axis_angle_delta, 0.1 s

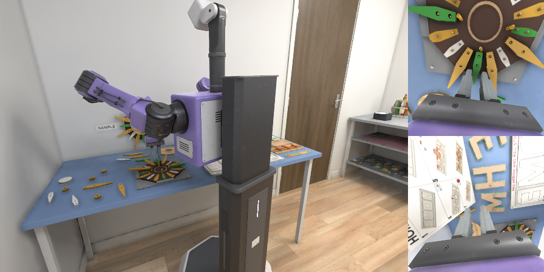R 400 -210 197, 0 0 -100, -97 26 0, 21. L 404 129 42, 0 0 -100, 28 96 0, 21. Base. Camera -527 516 455, 76 -58 -29, -62 -79 -2

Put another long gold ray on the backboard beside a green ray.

right position: 0.0 0.0 0.0; rotation: -0.50 0.81 -0.32 0.1
left position: 1.0 0.3 2.2; rotation: 0.00 0.00 -1.00 9.5
